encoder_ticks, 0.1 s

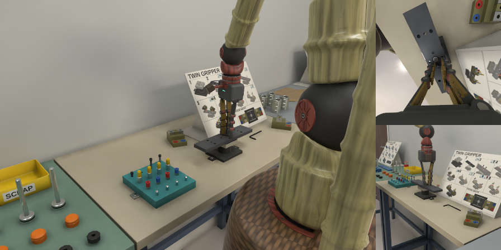R joints 42 13 35 96 -1 36 78, 421 -352 93, 0 -1 -100, 87 -49 1, 16. Torso joints 262. Camera -35 507 504, 55 -74 -38, -80 -60 1
2525,2192,2446,3142,2041,2452,2931,16,262

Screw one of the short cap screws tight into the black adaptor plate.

2528,2187,2448,3148,2046,2449,2588,16,262
